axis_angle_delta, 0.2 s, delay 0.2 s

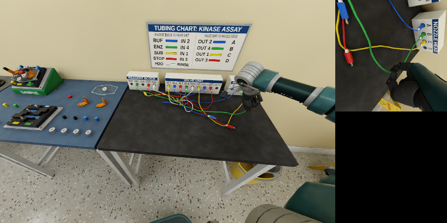R 412 -513 117, -62 -39 -68, 78 -43 -46, 0, tips 33 78 94, 29 109 121, 5 40 64, -10 37 59, -22 37 54. Base. Head -14 46. Camera 131 -25 537, 67 -17 -72, -24 -97 0

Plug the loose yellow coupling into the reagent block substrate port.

position: -0.5 0.9 0.2; rotation: 0.44 0.82 -0.36 0.1; thumb: 0.0 0.0 0.1; index: 0.0 -0.1 0.1; ring: 0.0 0.0 0.1; little: 0.0 0.0 0.0
base: 0.0 0.0 0.0
head: -0.2 0.0
